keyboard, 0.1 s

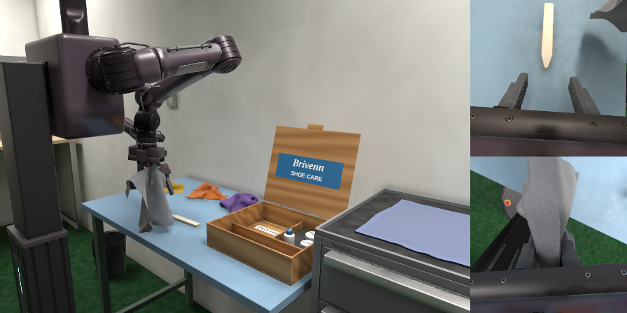R -303 320 1088, -7 100 -5, 97 6 -23, 26. L -286 430 1286, 41 83 -37, -67 0 -75, 57. Base. Camera 523, 0 21 98, 100 0 0

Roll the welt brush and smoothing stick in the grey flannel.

R> a4 f1 s2 q4 j1 x10 L> d4 f2 s2
